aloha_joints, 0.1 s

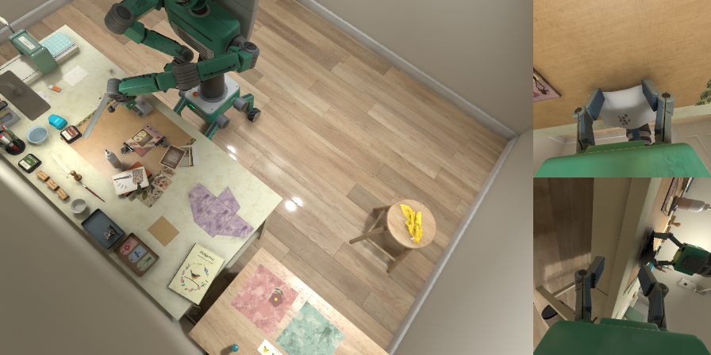R joints 113 -12 61 133 -129 -102 59, 360 0 763, 87 -1 -50, 50 0 87, 54. L joints 111 -4 53 63 -42 -76 -131, 537 0 761, -20 0 -98, 0 -100 0, 63. Torso joints 112. Base. Camera 956 1031 2294, -35 -18 -92, -63 77 9
[1.942, -0.071, 0.917, 1.098, -0.725, -1.334, -2.281, 0.54, 1.970, -0.201, 1.072, 2.316, -2.256, -1.778, 1.037, 0.46, 0.112, 0.000, 0.000, 0.000]

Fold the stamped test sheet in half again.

[1.917, -0.076, 0.906, 1.095, -0.729, -1.321, -2.284, 0.53, 1.970, -0.196, 1.072, 2.313, -2.257, -1.772, 1.032, 0.46, 0.111, 0.000, 0.000, 0.000]
